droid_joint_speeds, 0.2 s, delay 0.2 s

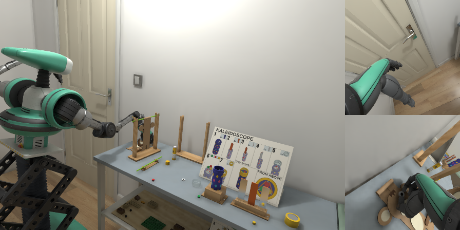R joints 59 -1 -17 48 -25 -94 85, 662 -231 10, 0 0 -100, 26 -97 0, 6, tips 18 32 107, 18 61 108, 6 44 65, -10 42 58, -22 41 53. L joints 77 110 -36 112 105 -80 9, 381 462 380, 0 0 -100, -100 0 0, 96, tips 15 12 123, 21 -106 124, 4 -106 125, -13 -107 122, -28 -104 102. Torso joints 209. Base. Camera -552 -1209 677, 81 52 -27, 56 -83 8

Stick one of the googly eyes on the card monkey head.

[0.00, 0.00, 0.00, -0.03, 0.00, 0.02, 0.01, 1.00, 0.000, 0.000, 0.000, 0.000, 0.000, 0.000, 0.000, 0.000, 0.000, 0.000, 0.000, 0.000, 0.000, 0.000, 0.000, 0.00, 0.00, 0.00, 0.00, 0.00, 0.00, 0.00, 0.00, 0.000, 0.000, 0.000, 0.000, 0.000, 0.000, 0.000, 0.000, 0.000, 0.000, 0.000, 0.000, 0.000, 0.000, 0.000, 0.000, 0.000, 0.000, 0.00]
